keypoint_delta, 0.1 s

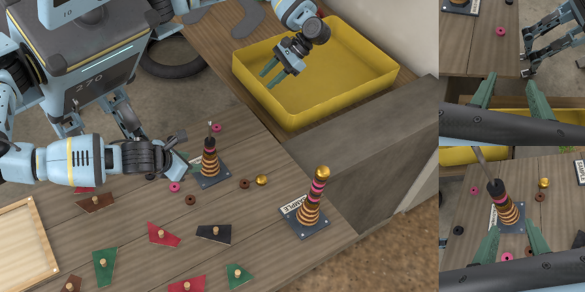R -63 895 666, 52 71 48, 68 0 -73, 41. L 162 917 1012, -66 71 -24, -36 -1 93, 48. Base. Camera 1033, 1 78 63, 100 -1 0

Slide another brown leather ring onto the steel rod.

R488533471500500500500500500 L500500500500501500500501500 B500500500
